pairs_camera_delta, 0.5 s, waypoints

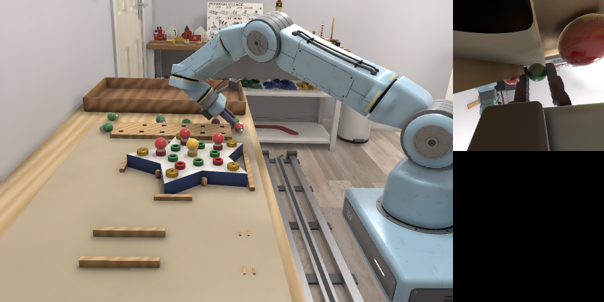R 22 -84 1223, 72 65 23, 6 -39 92, 25. Base. Camera 1181, 3 -92 -38

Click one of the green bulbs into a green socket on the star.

position x=+1 y=-55 z=-33 rotation rx=+0.5 ry=+0.2 rz=+2.9 grip=-25
